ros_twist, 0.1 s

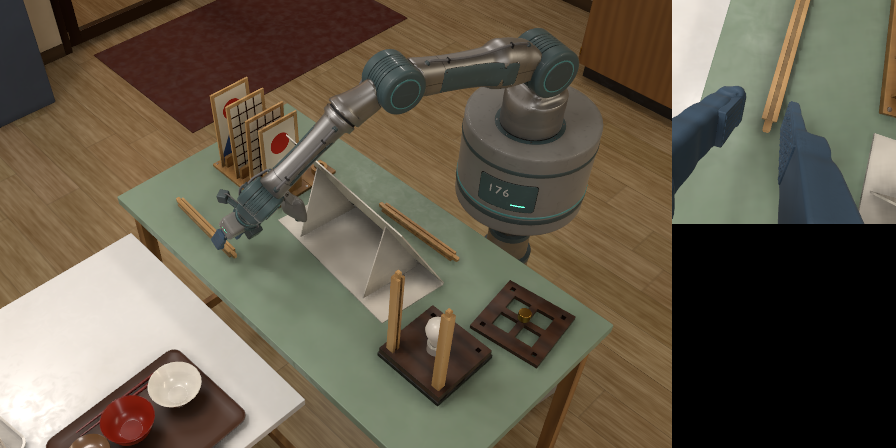R 549 -564 75, -22 -49 -84, -91 40 0, 37. Base. Camera 1639 243 1467, -63 -31 -71, -43 90 -1

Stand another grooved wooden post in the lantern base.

twist: {linear: {x: -0.022, y: -0.020, z: -0.054}, angular: {x: 0.02, y: 0.01, z: -0.03}}
gripper: {position: 0.037}
cmd_vel: {linear: {x: 0.000, y: 0.000}, angular: {z: 0.00}}
